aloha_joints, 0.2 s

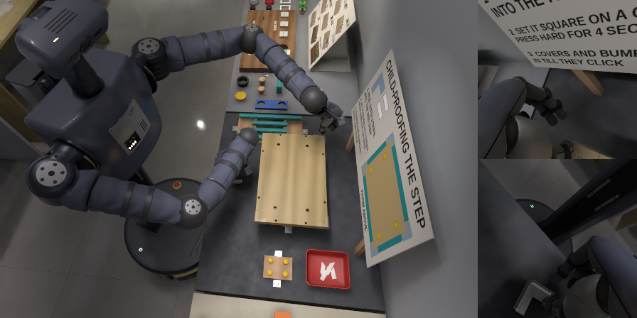R joints 66 -10 -96 73 94 -96 -124, 334 118 27, 10 11 -99, -87 -46 -14, 7, tips 15 30 125, 16 62 126, 6 43 75, -10 40 66, -21 39 60. L joints 81 47 -88 83 53 -88 100, 624 348 145, -2 -9 -100, -49 -87 8, 26, tips 15 -27 123, 24 -68 125, 6 -68 125, -10 -40 66, -21 -39 59. Torso joints 661. Base. Camera 646 -364 1035, -26 47 -85, 92 38 -7
[1.417, 0.812, -1.540, 1.447, 0.920, -1.540, 1.744, 0.27, 0.015, -0.027, 0.123, 0.024, -0.068, 0.125, 0.006, -0.068, 0.125, -0.010, -0.040, 0.066, -0.021, -0.039, 0.059, 1.160, -0.183, -1.668, 1.270, 1.642, -1.678, -2.158, 0.08, 0.015, 0.030, 0.125, 0.016, 0.062, 0.126, 0.006, 0.043, 0.075, -0.010, 0.040, 0.066, -0.021, 0.039, 0.060, 0.661, 0.000, 0.000, 0.000]

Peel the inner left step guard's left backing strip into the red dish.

[1.383, 0.779, -1.570, 1.414, 0.894, -1.521, 1.763, 0.42, 0.023, -0.012, 0.126, 0.024, -0.068, 0.126, 0.006, -0.068, 0.125, -0.010, -0.040, 0.066, -0.021, -0.039, 0.060, 1.148, -0.194, -1.674, 1.230, 1.635, -1.674, -2.187, 0.08, 0.015, 0.031, 0.125, 0.015, 0.063, 0.126, 0.005, 0.043, 0.074, -0.009, 0.040, 0.066, -0.021, 0.039, 0.060, 0.659, 0.000, 0.000, 0.000]
